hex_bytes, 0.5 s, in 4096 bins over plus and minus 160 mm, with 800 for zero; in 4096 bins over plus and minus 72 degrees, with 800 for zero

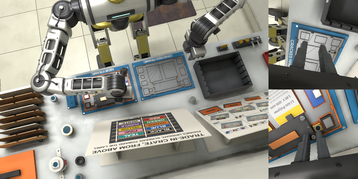R -81 964 251, 0 100 0, 100 0 -2, 14. L 225 878 426, 0 100 0, 24 0 -97, 25. Base. Camera 989, -2 96 29, 100 2 0

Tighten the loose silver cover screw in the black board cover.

8007FF7F68048041DEDF5800800800800800800C5F800800800
